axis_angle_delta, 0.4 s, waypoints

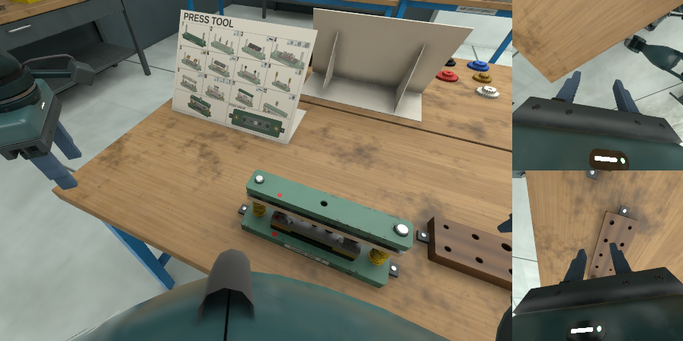R 229 -412 993, 0 1 -100, 100 -4 0, 43. L 398 271 1042, 0 0 -100, -96 -28 0, 60. Base. Head -5 48. Camera 108 -7 1324, 67 -6 -74, -9 -100 0

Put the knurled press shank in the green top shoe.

right position: -3.4 -9.2 -1.4; rotation: -0.06 0.00 1.00 9.8
left position: 0.0 0.0 0.0
base: 0.0 0.0 0.0
